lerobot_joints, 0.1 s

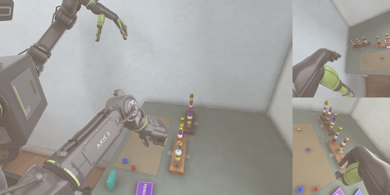R joints 79 60 -76 112 68 -64 49, 501 -204 133, -6 17 -98, 99 17 -3, 7, tips 15 31 124, 16 62 124, 6 44 73, -10 40 65, -21 39 58. L joints 137 39 -89 101 -81 96 -118, 424 140 438, 0 0 -100, -100 0 0, 96, tips 15 12 123, 21 -106 124, 4 -106 125, -13 -107 122, -28 -104 102. Torso joints 370. Base. Camera 393 -632 544, 19 86 -47, 97 -24 -4
{"right_j1.pos": 79.2, "right_j2.pos": 59.7, "right_j3.pos": -76.3, "right_j4.pos": 112.1, "right_j5.pos": 68.3, "right_j6.pos": -64.2, "right_j7.pos": 48.7, "right_grip.pos": 7, "right_thumb_x.pos": 15.1, "right_thumb_y.pos": 31.1, "right_thumb_z.pos": 123.8, "right_index_x.pos": 15.7, "right_index_y.pos": 62.4, "right_index_z.pos": 124.5, "right_middle_x.pos": 6.3, "right_middle_y.pos": 43.7, "right_middle_z.pos": 72.8, "right_ring_x.pos": -9.8, "right_ring_y.pos": 40.3, "right_ring_z.pos": 64.5, "right_little_x.pos": -21.4, "right_little_y.pos": 39.1, "right_little_z.pos": 58.1, "left_j1.pos": 137.1, "left_j2.pos": 39.3, "left_j3.pos": -88.9, "left_j4.pos": 100.9, "left_j5.pos": -80.9, "left_j6.pos": 95.8, "left_j7.pos": -117.8, "left_grip.pos": 100, "left_thumb_x.pos": 15.0, "left_thumb_y.pos": 12.0, "left_thumb_z.pos": 123.1, "left_index_x.pos": 21.1, "left_index_y.pos": -105.6, "left_index_z.pos": 124.2, "left_middle_x.pos": 4.0, "left_middle_y.pos": -106.2, "left_middle_z.pos": 125.3, "left_ring_x.pos": -12.6, "left_ring_y.pos": -106.9, "left_ring_z.pos": 121.5, "left_little_x.pos": -28.2, "left_little_y.pos": -104.4, "left_little_z.pos": 102.2, "t1.pos": 370.2, "forward.pos": 0.0, "left.pos": 0.0, "turn_left.pos": 0.0}

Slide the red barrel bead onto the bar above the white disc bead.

{"right_j1.pos": 75.8, "right_j2.pos": 63.6, "right_j3.pos": -79.0, "right_j4.pos": 121.2, "right_j5.pos": 61.3, "right_j6.pos": -61.6, "right_j7.pos": 56.2, "right_grip.pos": 7, "right_thumb_x.pos": 15.0, "right_thumb_y.pos": 31.2, "right_thumb_z.pos": 123.8, "right_index_x.pos": 15.2, "right_index_y.pos": 63.6, "right_index_z.pos": 125.0, "right_middle_x.pos": 6.3, "right_middle_y.pos": 43.7, "right_middle_z.pos": 72.4, "right_ring_x.pos": -9.9, "right_ring_y.pos": 40.1, "right_ring_z.pos": 64.0, "right_little_x.pos": -21.4, "right_little_y.pos": 39.2, "right_little_z.pos": 58.4, "left_j1.pos": 137.1, "left_j2.pos": 39.2, "left_j3.pos": -89.0, "left_j4.pos": 100.7, "left_j5.pos": -80.9, "left_j6.pos": 95.9, "left_j7.pos": -117.9, "left_grip.pos": 100, "left_thumb_x.pos": 15.0, "left_thumb_y.pos": 11.9, "left_thumb_z.pos": 123.1, "left_index_x.pos": 21.1, "left_index_y.pos": -105.6, "left_index_z.pos": 124.2, "left_middle_x.pos": 4.0, "left_middle_y.pos": -106.2, "left_middle_z.pos": 125.3, "left_ring_x.pos": -12.6, "left_ring_y.pos": -106.9, "left_ring_z.pos": 121.5, "left_little_x.pos": -28.2, "left_little_y.pos": -104.3, "left_little_z.pos": 102.2, "t1.pos": 369.7, "forward.pos": 0.1, "left.pos": -0.1, "turn_left.pos": 0.0}
